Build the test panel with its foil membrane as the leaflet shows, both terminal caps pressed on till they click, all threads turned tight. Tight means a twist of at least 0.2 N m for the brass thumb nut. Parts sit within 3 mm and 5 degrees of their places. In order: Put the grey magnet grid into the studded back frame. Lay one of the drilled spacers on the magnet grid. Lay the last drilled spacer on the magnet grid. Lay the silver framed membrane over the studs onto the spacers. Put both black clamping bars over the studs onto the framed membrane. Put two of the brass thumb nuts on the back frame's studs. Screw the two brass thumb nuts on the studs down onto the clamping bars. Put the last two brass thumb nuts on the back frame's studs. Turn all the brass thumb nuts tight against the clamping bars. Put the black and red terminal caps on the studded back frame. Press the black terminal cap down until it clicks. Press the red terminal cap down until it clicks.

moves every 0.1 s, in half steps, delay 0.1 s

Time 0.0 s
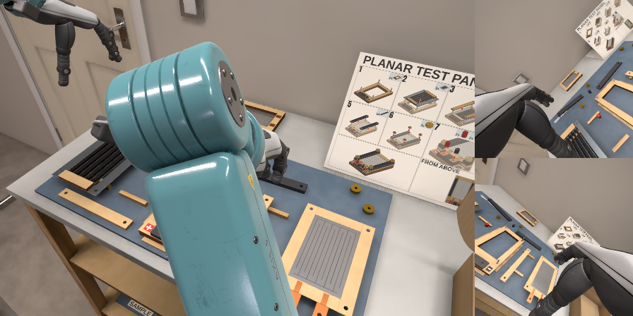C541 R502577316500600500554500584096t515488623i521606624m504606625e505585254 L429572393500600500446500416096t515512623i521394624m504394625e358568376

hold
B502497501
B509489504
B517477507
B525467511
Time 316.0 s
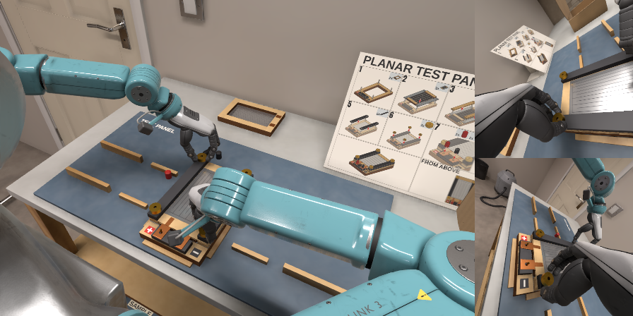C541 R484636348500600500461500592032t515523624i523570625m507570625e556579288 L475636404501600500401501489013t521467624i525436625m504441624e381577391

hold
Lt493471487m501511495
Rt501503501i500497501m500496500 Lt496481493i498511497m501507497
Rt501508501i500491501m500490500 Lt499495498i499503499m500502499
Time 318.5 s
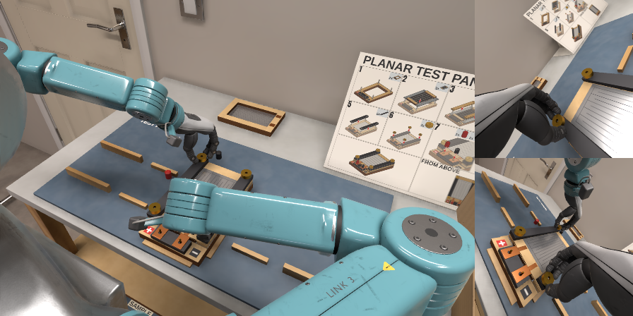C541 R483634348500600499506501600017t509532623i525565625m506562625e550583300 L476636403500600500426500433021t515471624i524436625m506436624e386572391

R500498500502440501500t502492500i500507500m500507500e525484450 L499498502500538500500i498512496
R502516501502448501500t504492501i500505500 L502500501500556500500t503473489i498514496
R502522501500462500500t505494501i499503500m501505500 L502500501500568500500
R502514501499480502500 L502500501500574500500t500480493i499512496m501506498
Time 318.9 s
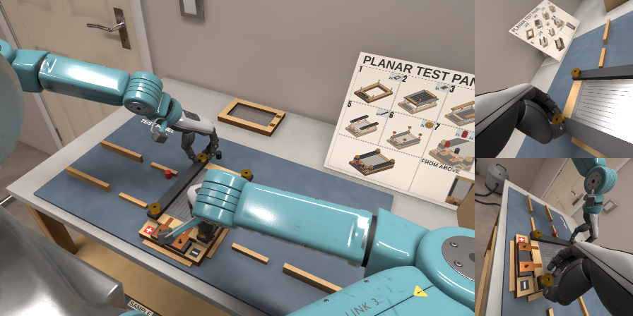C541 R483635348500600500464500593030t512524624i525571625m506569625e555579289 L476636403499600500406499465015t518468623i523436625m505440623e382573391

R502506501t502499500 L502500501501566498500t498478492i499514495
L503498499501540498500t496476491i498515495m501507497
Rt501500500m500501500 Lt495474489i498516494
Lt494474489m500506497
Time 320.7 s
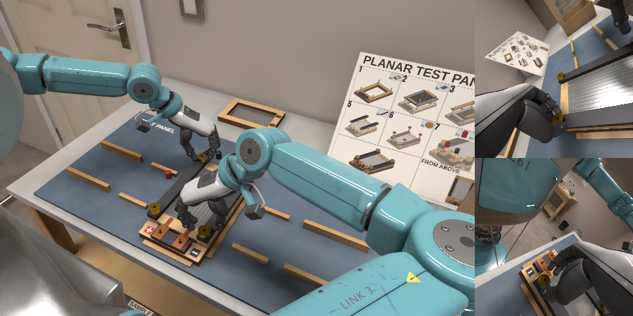C541 R483632348500600499400500500032t515524624i524571625m507570625e551579299 L476636404500600500400500494014t519468624i524436625m505441623e382576391

R500512500500412500500 Lt490474488
R500520500500432500500
R500524500500456500500
hold
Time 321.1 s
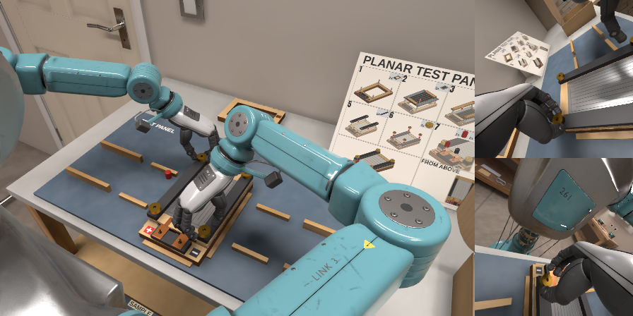C541 R483634348500600499413499450032t515524624i524571625m507570625e544581308 L476636403500600500400500494015t515468623i525437625m505440624e382576391

hold
hold
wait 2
Rt500504500i500496500m500497500 Lt496472488m501509496
Rt500509500i500490500m500491500
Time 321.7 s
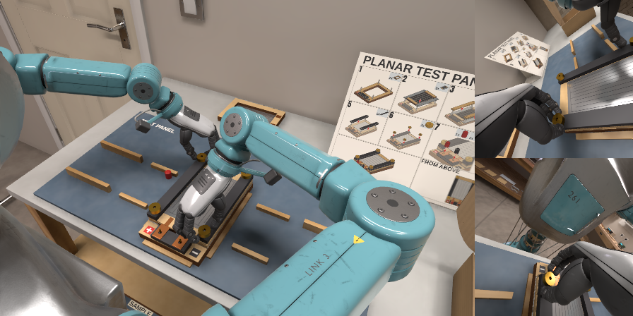C541 R483636348500600499418500443032t515524624i524571625m507570625e543582310 L476636403500600500400500494015t514468623i525437625m505440624e382576391

R501500498t501502500i500499500m499500500
Rt501511497i499495498m499495498
Rt502522492i498490496m499491496
Rt503530488i498485495m500486495
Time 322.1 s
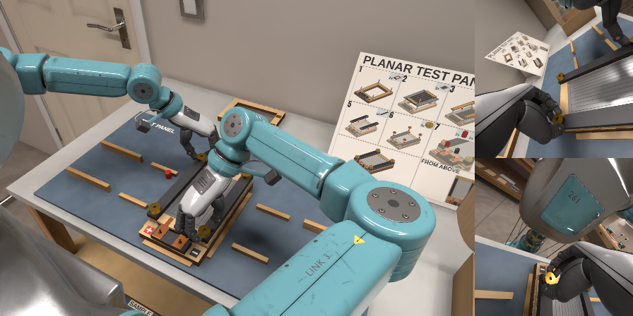C541 R483636348500600499418500443019t515530623i523564624m506565624e543582309 L476636404500600500400500494015t514468623i525437625m506440624e382576391

R500500500t503529488m500488495
Rt503529488i498487496
Rt503527489
Rt502521492i498490497m500492497
R499500497502508501500
R499500497502522501500t502520493i499491497
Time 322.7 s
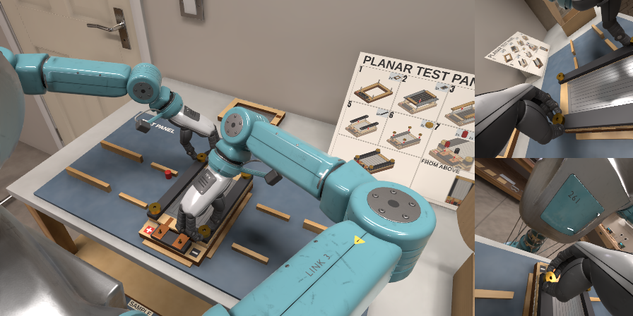C541 R483636348500600499417500444016t515532623i523563624m506563624e543582309 L476636404500600500400500494015t514468623i525437625m506440624e382576391

R500500500500538500500t502523491i499490497m500491497e520492474 Lt497472488i496516494m500508497
R500500500500550500500t503526489i498488496m500489496
R498500499500558500500t505529488i497487496m499487495 L501498498500514500500
R499500502500560500500t507528488 L502498496500542500500
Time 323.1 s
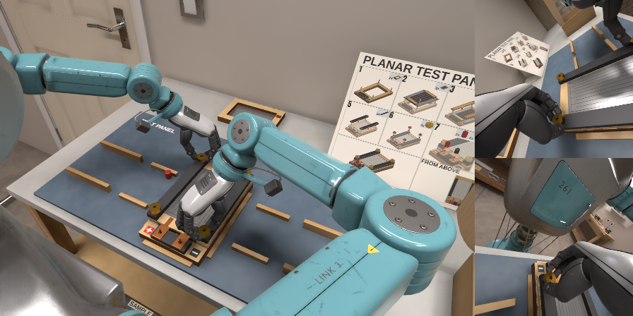C541 R483636348500600500406500465015t512533623i525562624m507564624e547581304 L476636403500600500400500494015t514468623i524437625m506439624e382576391

R498500505500552500500t510528488 L502498496500556500500
R499500508502530501500t512528488i497487495 L501498494498538499500
R500500504 L500498491
R499500502500502500500i497484494m500493497 L499498488499504502500t507477491i497518493m500507497
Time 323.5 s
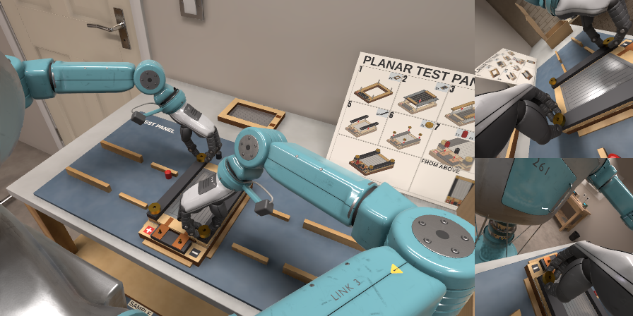C541 R483636349500600500400500498012t512534623i524564625m505558623e551581298 L476636404501600500402501522010t506464621i524437625m506441623e385581391

Lt510478491
hold
Rt509527488i496482493m500496498 Lt510477491i497518493
Rt508523491i497484495 Lt509480492i498516494m500506497
Rt503510497i499493498m500498499 Lt504491498i499507498m500503499
Rt500499500i501500500m500501500 Lt499500500i500499500m500499500
Ri500501500 Lt500501500
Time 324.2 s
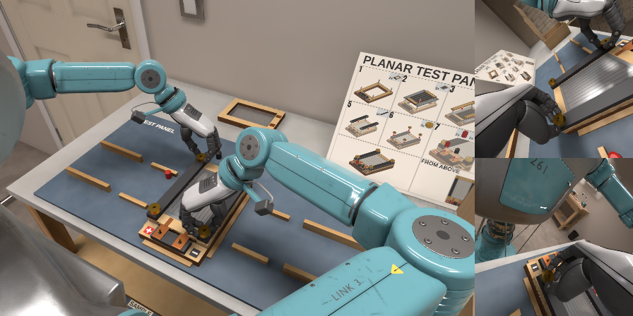C541 R483636349500600499400500499013t512533623i525565625m505558623e551581298 L476636404500600501402500522012t506465622i524437625m506441624e385581391

Rt500499500i499502500m500502500 Lt500501500i500498500m500498500
Rt500499500i499502500m500503500 Lt501501500i500498500m500498500
Rt500496500i500504500m500505501 Lt501504500i500496500m500495500
Rt502492501i500505500m500508502 Lt506508501i500495500m501492500
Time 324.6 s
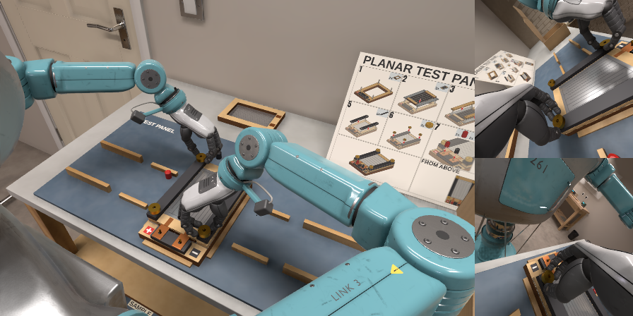C541 R483636349500600500400500499018t512531623i525567625m505561623e551581298 L476636403500600500403500523018t505469623i524434625m506437624e385581391

Rt503492501i499503500m501507502 Lt510509501i500497500m501491500
Rt502495501i499500500m501506502 Lt511508501m501495501
Rm501503501 Lt505502501m500499501
R501498498e503492497 L501500503
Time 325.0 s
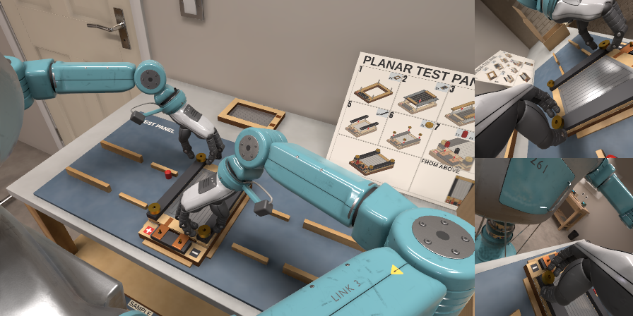C541 R483636349500600500400500499032t514523624i524570625m506569625e551581298 L476636402500600500403500523034t516479624i524430625m507429625e385581391

R501498494m500501500 L501500507
Lt499499500
L501500503
hold
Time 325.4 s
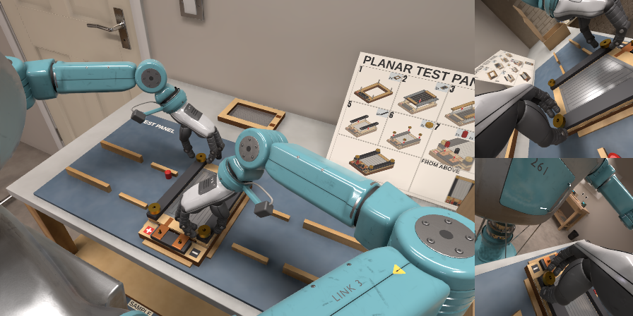C541 R483636348500600500400500499032t514523624i524570625m506570625e552580297 L476636403500600500403500523032t515477624i524430625m506430625e385581391

hold
R500492500 L500500500500498500500
R501480503 L498496499500490500500e493486501
R506470511500504500500 L498486499500468500500e479468502
R511468525500510500500 L498478499500446500500e479452502
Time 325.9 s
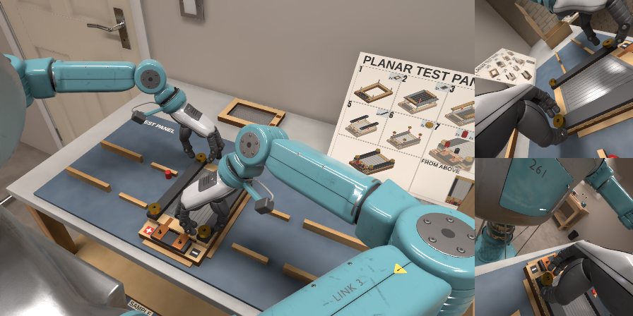C541 R483632349500600500400500500032t514523624i524570625m506570625e552578297 L476635403500600500401500513032t515477624i524430625m506430625e384578391

R521478542500518500500 L498482499500432500500
R528490554500524500500 L501488498500426500500e490456498
R533500563500526500500 L501494498500422500500e500494500
R538500576500530500500 L503500499498414499500e511520500
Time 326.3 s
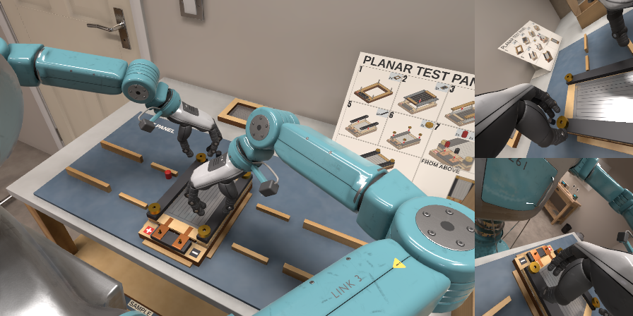C541 R489629359500600499401500515032t514523624i524570625m506570625e550577299 L476632403499600500407499463032t515477624i524430625m506430625e382571391

R543500589500536500500 L501506503501408498500
R549500596503540499500 L501514503501422498500
R551502597503540499500e476496533 L502522501501446498500
R546504588503536499500e476496535 L502518501500472500500
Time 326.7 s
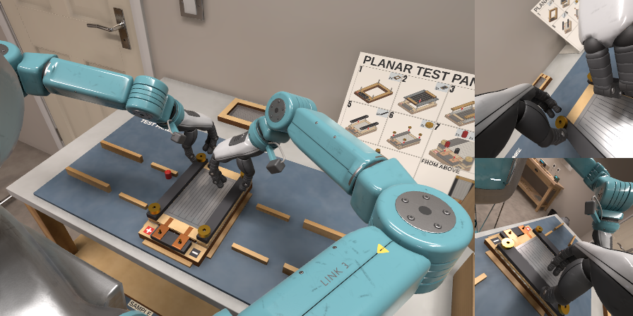C541 R497630376500600499407500538032t514523624i524570625m506570625e548577304 L476634403500600500436500423032t515477624i524430625m506430625e386574391

R536510575501532498500e475502531 L500508500
R523520546501520498500e483510523 L500502500500498500500
R509528519e492512508
R501528503
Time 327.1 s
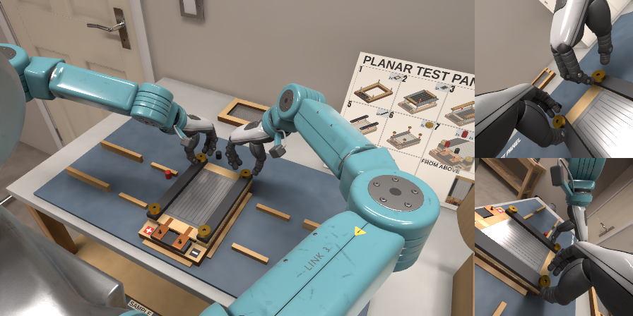C541 R504633389500600499416501554032t514523624i524570625m506570625e542578310 L476636403500600500443500418032t515477624i524430625m506430625e389575391

R500520500
hold
R500504500
hold
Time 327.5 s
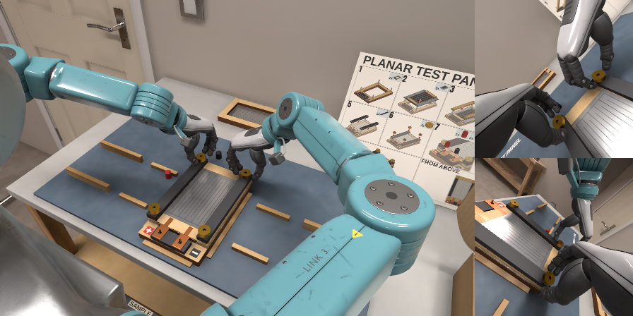C541 R504636389500600500416501554032t514523624i524570625m506570625e542580310 L476636403500600500443500418032t515477624i524430625m506430625e389575390

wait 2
Rt501505500i500495500m500495500 L498500499t500495500i500504500m500505500
R499500497500502500500t501511500i500489500m500489500 Lt500490500i500510500m500510500
Rt501504499i500498499m500498499 L498500499500502500500t500497500i500501500m500501500
R500500500500504500500t501514496i499493498m500494497 L498500499500506500500t501487497i499505499m500505498
R502500501500512500500t502524492i498489496m500491496 L498500499500512500500t502478492i498509497m500508496
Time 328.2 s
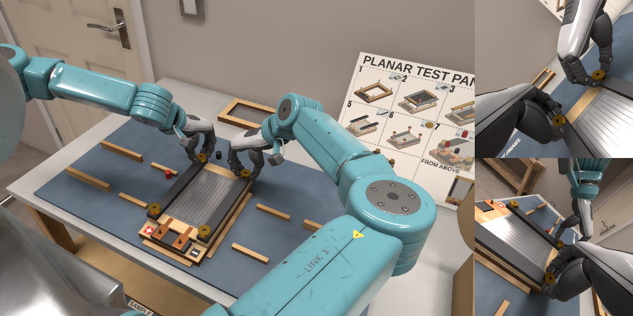C541 R504636389500600500416500555020t515529624i524564626m506563625e543580310 L476636403500600500443500418021t515472624i524436625m506436625e389575391

R500498500500518500500t503529489i498485495m499487495 L500500500500516500500t503472488i498513495m499513494
R498498499500522500500 L502500501500524500500t503474489i498513495m499511495
R498498499502526501500i497484495m499488495 L502500501500530500500t503474489i498515495m499512495
R500498500501530503500t505521493i498488497m500491497 L500498500500532500500m500511496
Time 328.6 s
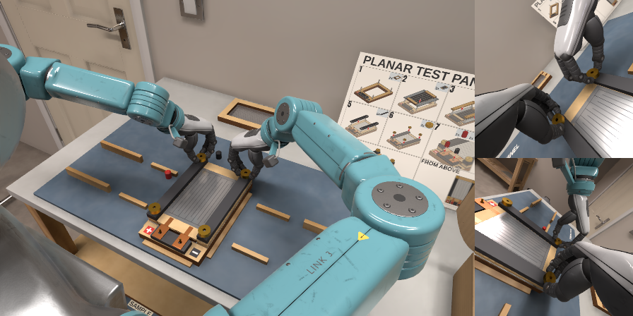C541 R504636389501600500424501566015t513532624i524563625m505562624e545578307 L475636403500600500431500427016t516468623i524436624m505438623e385576391

R500498500499530502500t506519493i498490497m500492497 L502498501500534500500t501474489e482492501
R499500502500530500500t507521493 L502500501500534500500
R499500502500530500500t508524491i497489496m500490496e502470495 L502500501500534500500
R500498500500530500500t509527489i497488495m500488494 L501498498500534500500t497474489
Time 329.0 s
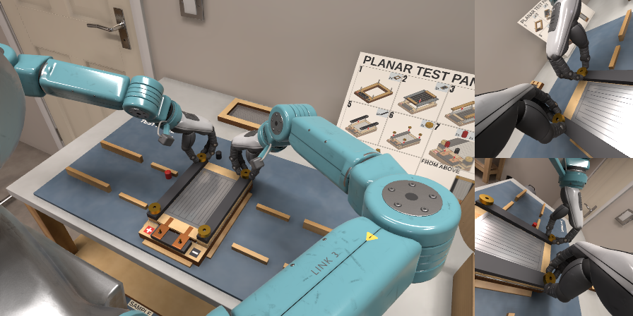C541 R504636389500600500440500580015t511531624i524562625m506562624e546573306 L475636403500600500416500445014t520467623i524436625m505439624e382575391

R500498500500530500500t511529488i497487495m500487494 L501498498500534500500
R500500500500530500500 L502500496500534500500t494475490
R500498500500532500500t513529488 L502500496498534499500
R498498499500532500500 L502500496498534499500t491476490i498516495
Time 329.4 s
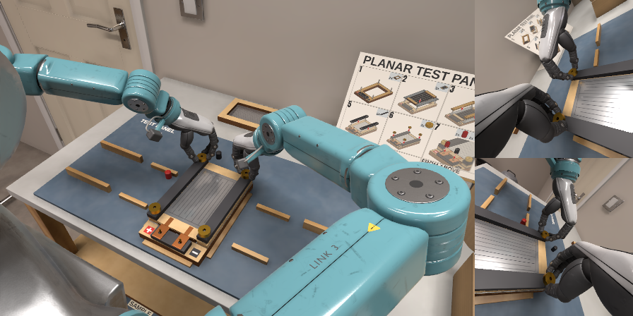C541 R504636389500600500456500590015t509532623i523561624m507562624e546569305 L475636404500600501407500464013t523466623i524435625m505441623e381575391

R497498501500530500500t515529488 L502498496500532500500
R497498501500518500500 L502498496500522500500t489475490m501507497
R497498501500508500500
Rt518529488 Lt488475489
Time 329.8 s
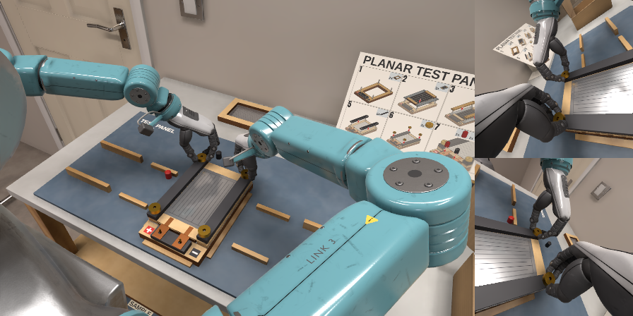C541 R504636389500600500473500596014t507532623i524561625m507560624e546566305 L475636404500600500402500482013t523466623i525435625m505441623e381577391

hold
Lt487475489
Rt510515496i499493498m499495498 Lt495488496i498508498m501504499
Rt498500500i500499500m500502501 Lt500499500i500499500m500500501
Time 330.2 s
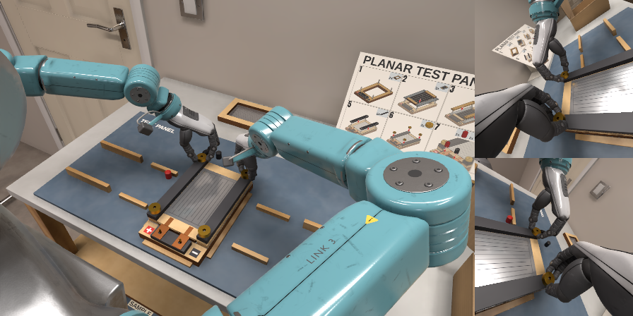C541 R505636389500600500474500597013t510533623i523562625m506558623e546566305 L475636404500600500401500483013t523466623i525435625m505441623e381577391

Rt497499500i501500500m500503501 Lt500501500m500499500
R493500497t499498500i500501500m501504501 L501500494t499501500i500498500m500498499
Rt501499499i500502499m500503500 L501500494500502500500t498501500i500498500m500498499
Rt501498500i500503500m500503500 Lt499502500i500497500m500498500
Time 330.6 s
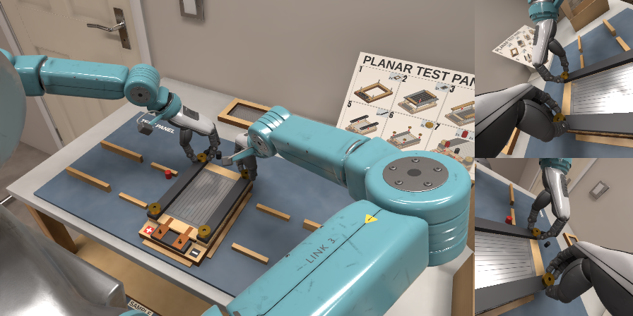C541 R504636389500600500474500597018t506529624i524564625m507562624e545566305 L476636403500600500401500484019t524469624i524433625m505438624e381577391

Rt504493500i500507500m500508500 Lt496507500i500495500m501494500
Rt507492501i500505501m500510501 Lt494507500i500498500m501492501
Rt507495501m500507501 Lt494505500m501493501
Rt504499501m500501501 Li499500500m501497501
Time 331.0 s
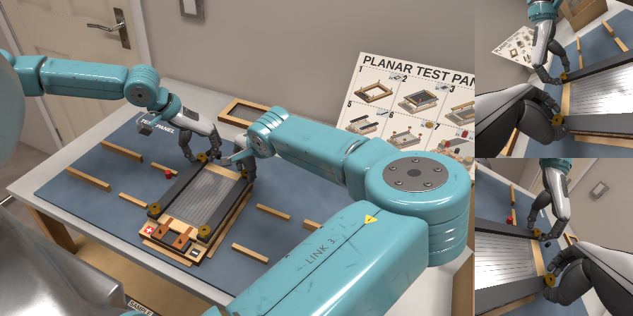C541 R504636389500600500474500597033t512522624i524570625m506571624e545566306 L475636403500600500401500484030t519475624i525430625m505431625e381577391

Lt498501500m501500500
Rt501501500
Rt501501500 Lt499501500
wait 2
L500490500
R500498500 L499478497e500482500
